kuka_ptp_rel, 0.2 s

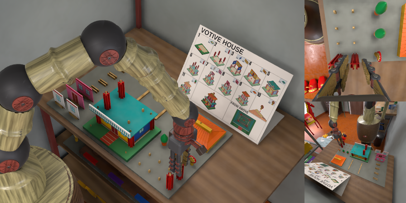R joints 32 21 39 93 0 28 -118, 479 -276 88, 0 0 -100, 100 -7 0, 36. Torso joints 257. Base. Camera -306 -777 1461, 52 41 -75, 62 -78 0

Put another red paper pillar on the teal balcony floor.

PTP_REL {A1 0.00, A2 0.37, A3 0.37, A4 -0.06, A5 -0.34, A6 -0.88, A7 0.30}
GRIP(18.6)
